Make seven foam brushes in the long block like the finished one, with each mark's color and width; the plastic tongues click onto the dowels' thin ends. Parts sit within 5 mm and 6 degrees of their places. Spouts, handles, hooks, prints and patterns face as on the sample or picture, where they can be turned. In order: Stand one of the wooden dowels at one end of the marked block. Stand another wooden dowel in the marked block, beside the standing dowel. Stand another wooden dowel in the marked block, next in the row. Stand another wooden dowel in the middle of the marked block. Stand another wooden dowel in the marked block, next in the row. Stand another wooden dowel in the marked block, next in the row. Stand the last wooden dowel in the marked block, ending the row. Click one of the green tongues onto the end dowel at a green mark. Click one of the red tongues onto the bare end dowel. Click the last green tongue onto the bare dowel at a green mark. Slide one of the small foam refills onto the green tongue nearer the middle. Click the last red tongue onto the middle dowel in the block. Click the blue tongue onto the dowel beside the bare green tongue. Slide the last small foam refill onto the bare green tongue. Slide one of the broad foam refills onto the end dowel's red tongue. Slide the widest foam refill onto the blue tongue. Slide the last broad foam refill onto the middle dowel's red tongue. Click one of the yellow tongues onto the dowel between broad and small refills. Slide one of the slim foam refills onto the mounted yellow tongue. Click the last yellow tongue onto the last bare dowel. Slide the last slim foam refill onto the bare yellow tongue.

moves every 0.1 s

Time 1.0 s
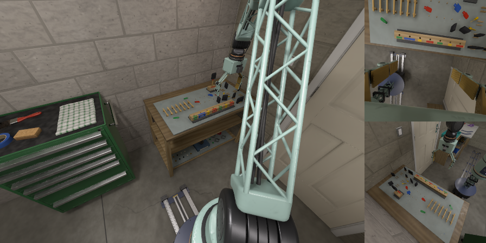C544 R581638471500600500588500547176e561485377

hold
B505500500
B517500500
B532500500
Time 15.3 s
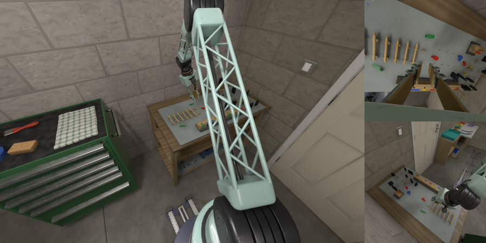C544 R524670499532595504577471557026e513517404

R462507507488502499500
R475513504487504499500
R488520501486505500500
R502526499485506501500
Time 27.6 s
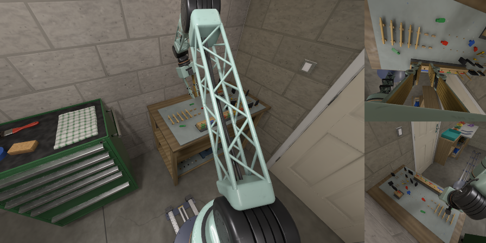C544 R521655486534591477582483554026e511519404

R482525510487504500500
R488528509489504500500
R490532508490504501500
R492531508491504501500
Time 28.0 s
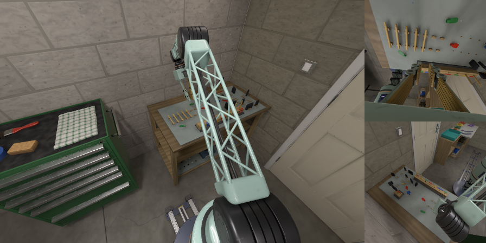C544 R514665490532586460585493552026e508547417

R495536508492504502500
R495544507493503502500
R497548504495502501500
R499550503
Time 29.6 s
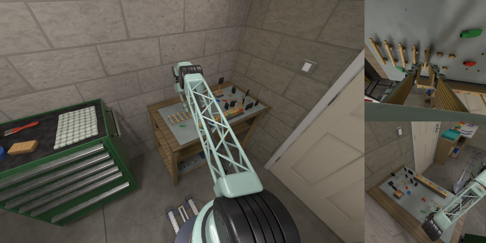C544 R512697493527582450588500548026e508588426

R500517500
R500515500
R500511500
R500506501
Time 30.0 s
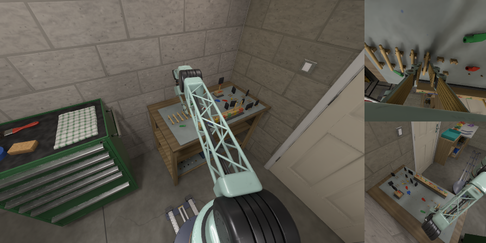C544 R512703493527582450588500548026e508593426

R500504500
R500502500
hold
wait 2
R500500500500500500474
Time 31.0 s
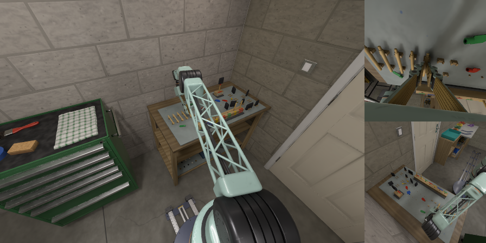C544 R512704493527582450588500548010e508594426

hold
R500499500
R500497500
R500492500501500500500
R501486500503499499500
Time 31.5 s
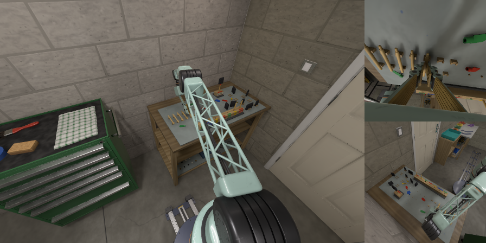C544 R512703493527582450588500548009e508592426

R507481500506498498500
R516481498509498498500
R523481497510497499500
R527481497512497500500
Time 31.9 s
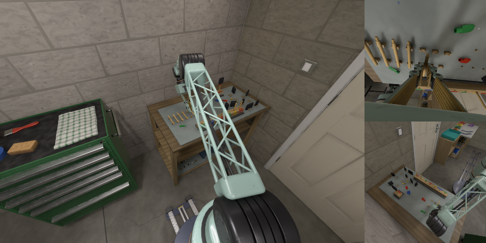C544 R518696492531586459586492551009e510568423

R529480497513497500500
R530479495513498501500
R532478495514498502500
R534477495515497502500
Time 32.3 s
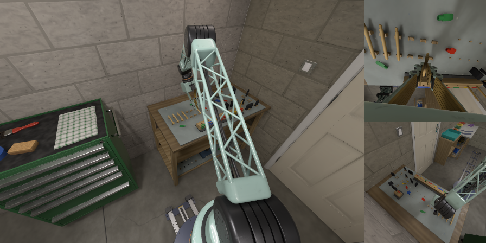C544 R531688490532592478584483551009e517539415

R536477495516497503500
R539478495517498504500
R542480494518499506500
R544482493518499507500
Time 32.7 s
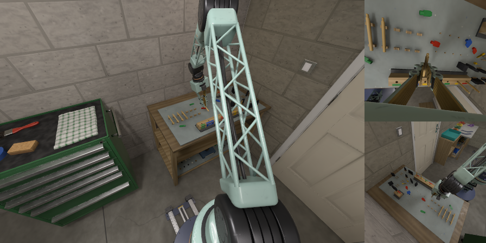C544 R548679488527596503584475549009e530513403

R546486493518499508500
R546491494518500509500
R546494494518501510500
R547496494517502510500
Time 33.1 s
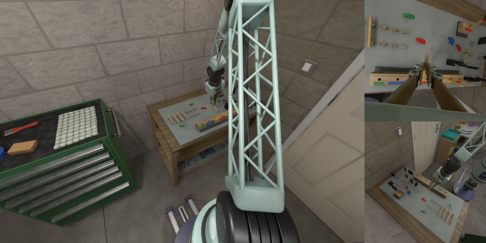C544 R567674485515594530587473542009e548498392

R547499494517503510500
R546500493516503511500
R543501494516504511500
R540501494516504512500
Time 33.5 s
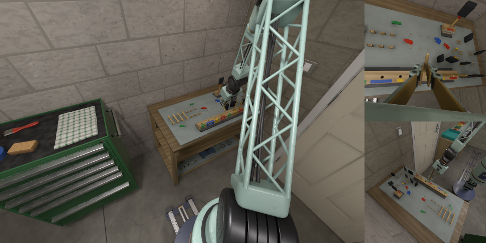C544 R586674482503586551592478531009e570496386

R537503496517503512500
R531505496517502513500
R523507498516502513500
R513511499515501513500
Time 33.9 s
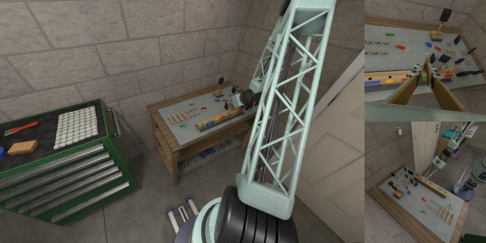C544 R599676480491572569597489523009e590504385

R505512501514500512500
R502511501511499510500
R500508501508499507500
hold
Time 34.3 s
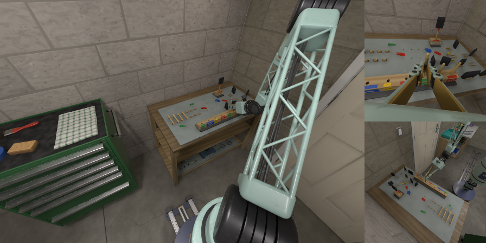C544 R601679479482558579597499523009e603516388

hold
R500500500
hold
hold
hold
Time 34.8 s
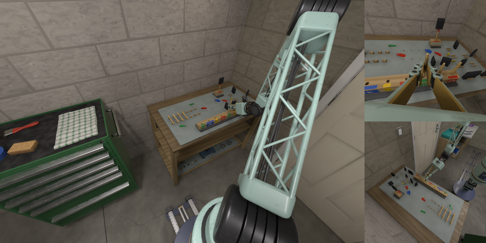C544 R601680480481557580597500523009e604517388

R500503500
R499506500
R499508500
R500509500
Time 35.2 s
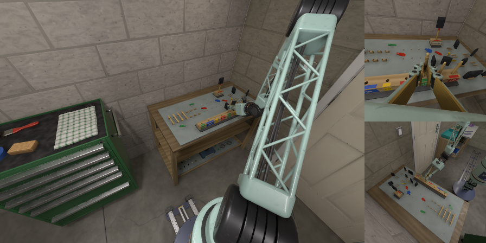C544 R600682480481557580597500523009e604518389

R500514500
R500518500
R500519500
R501517499
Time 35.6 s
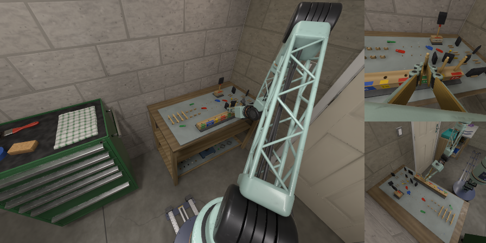C544 R600689480481557580597500523009e606524392

R501512500
R500507500
hold
hold
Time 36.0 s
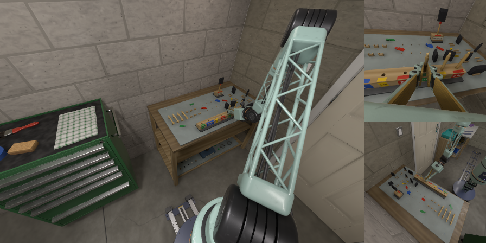C544 R601692480481557580597500523009e606528394

R500500500499500500516
hold
R500500500500500500500
hold
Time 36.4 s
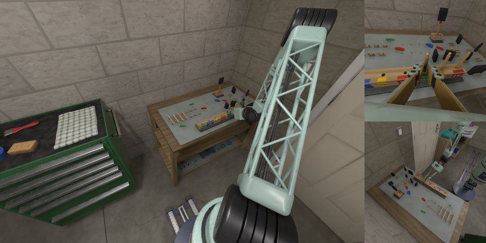C544 R601692480481557580597500523021e606527394

hold
hold
hold
R500497498
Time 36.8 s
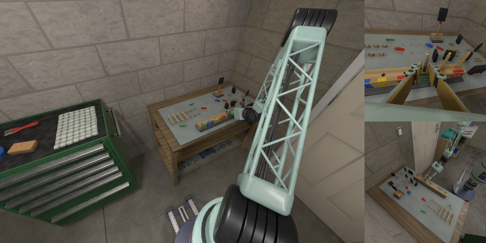C544 R601692480481557580597500523026e606527394

R501494494
R503489489499500499500
R503485483497500498500
R503481476493501496500
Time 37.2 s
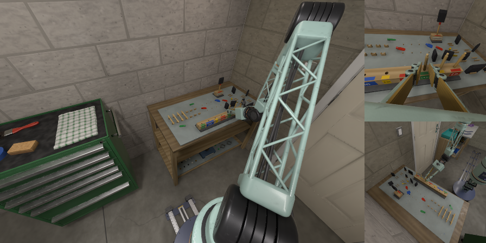C544 R601689476482558579597499523026e606522390

R502481471487501493500
R496481472484500490500
R488482477483500489500
R477483486482498488500
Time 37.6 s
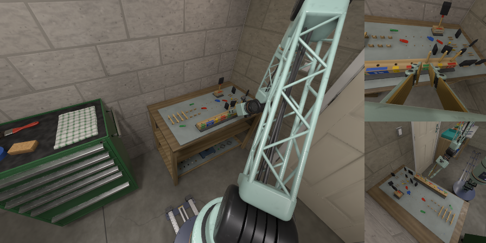C544 R601681465489572569597492523026e595503382

R467483495482497488500
R457482503483496488500
R450482508483495488500
R447482511484494488500
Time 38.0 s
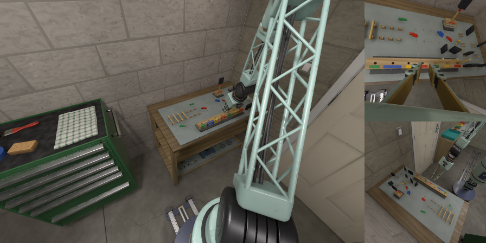C544 R586673463499586551594483531026e570489380

R446482512485494488500
R446483511485495489500
R447482511486496490500
R447483511486497491500
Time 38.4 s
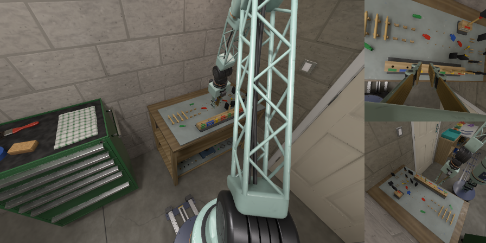C544 R561665469512595529587476544026e546485380

R447483511487498491500
R447483512487498492500
R447483512487499493500
R448484512487500494500
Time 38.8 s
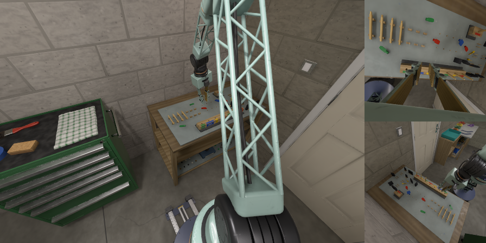C544 R539657473523597511582475551026e527489384

R449487512487500495500
R453491512486501496500
R457498512486502496500
R463508512485503497500
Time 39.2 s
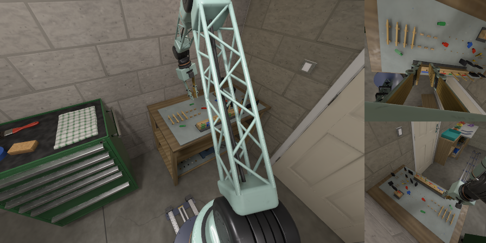C544 R518652478530595490582480554026e512502393

R470515512485504498500
R478522512486504499500
R483526511487504499500
R487528510488504500500
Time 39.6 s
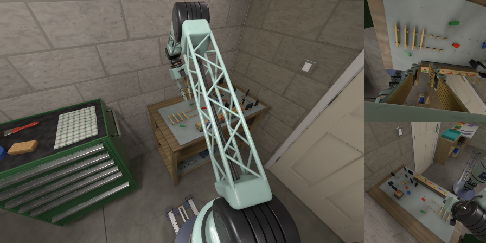C544 R508658482531591472584488553026e504527407

R490532509489504500500
R493534508490504500500
R495537508491504501500
R497543507493503501500
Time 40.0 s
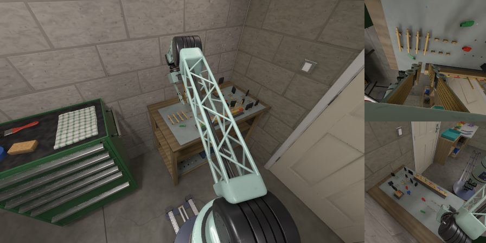C544 R503672486529584454587497549026e503556418

R498547505495503501500
R499548503
R502544502
R502532501
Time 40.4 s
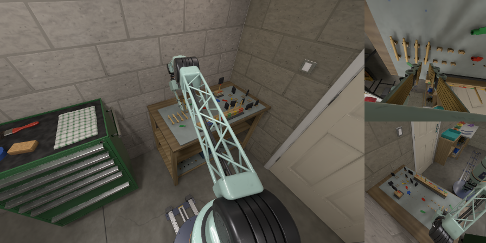C544 R501688487527581449588500547026e502578423

R502521501
hold
R500503501
hold
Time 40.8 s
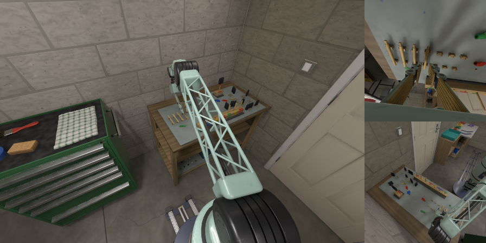C544 R502696487527582449588500547026e502581424

hold
hold
hold
R501504500
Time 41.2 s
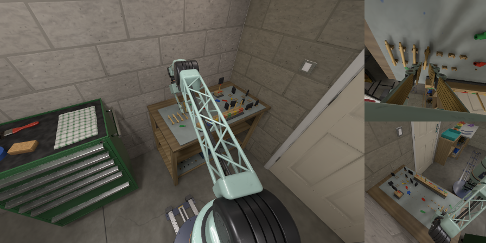C544 R502696488527582450588500547026e502581424

R500509500
R500515500500499500500
R500518500
R500516500
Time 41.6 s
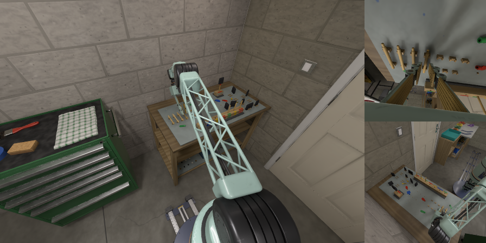C544 R502701488527582450588500548026e502585424

R500511500
R500506500
R500503500
R500502500
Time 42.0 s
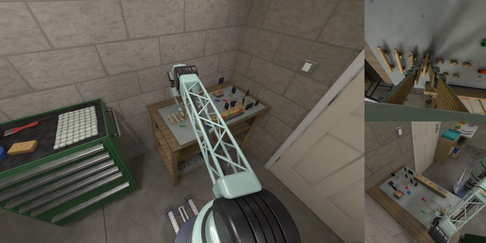C544 R502705488527582450588500548026e502587425

hold
hold
R500500500500500500474
hold
hold
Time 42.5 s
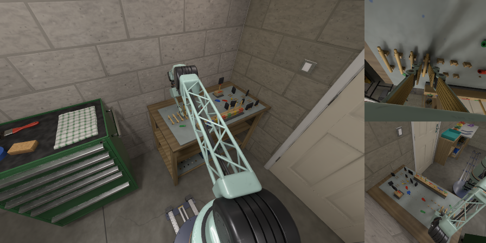C544 R502705488527582450588500548018e502587425

hold
hold
hold
R500499500
R500497500
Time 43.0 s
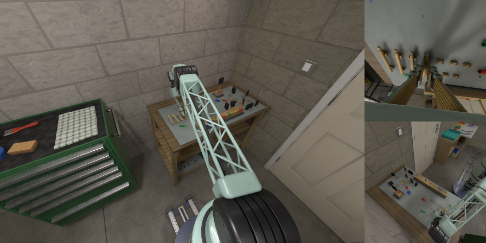C544 R502705488527582450588500548009e502587425

R500492500501500500500
R500486500503499500500
R506482500506498500500
R515482498509497500500
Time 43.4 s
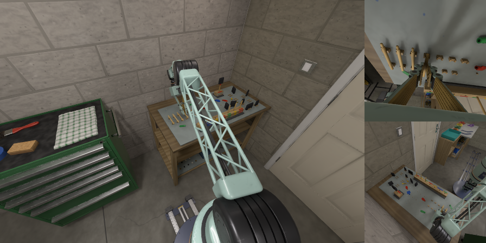C544 R503700487529584453587498549009e502577423

R522481496511497501500
R524480495512498502500
R526479495513498502500
R528480495513498502500
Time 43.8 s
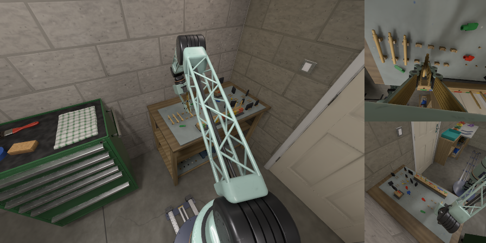C544 R513692485529591469585491551009e508547417

R530479495514497502500
R532477495515498503500
R534476493516498504500
R537477493517498505500
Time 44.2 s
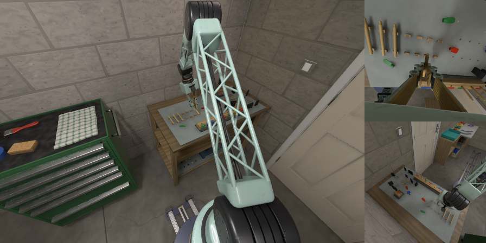C544 R527683483525596491584482551009e517520406

R539480492517498507500
R541482492518499508500
R542486493518500508500
R543490492517501508500
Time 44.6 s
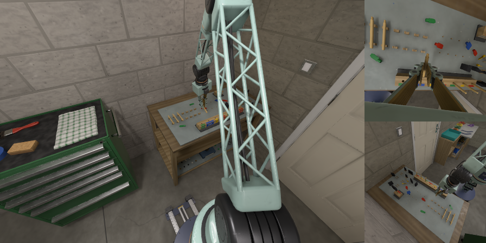C544 R544676480515597518585478547009e533499393

R543494492516502509500
R544497492516503510500
R545498492517503510500
R544500491516504510500
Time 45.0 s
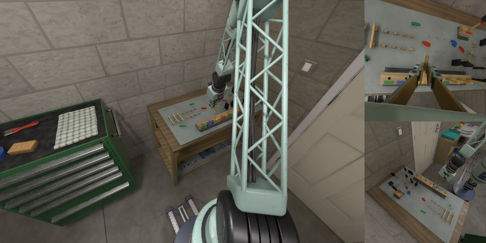C544 R563674476504591541590479539009e553493386

R541501492516504511500
R539502493516504511500
R535503494516504511500
R529504495516504512500
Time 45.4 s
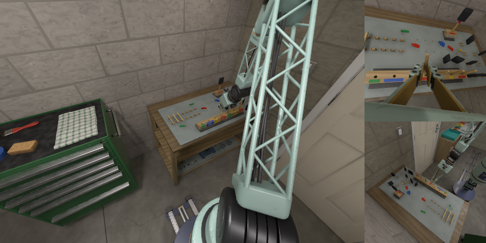C544 R579674472493579561595486529009e574496385

R520508497515503512500
R511512499515502512500
R504513500514501511500
R501511501511500509500
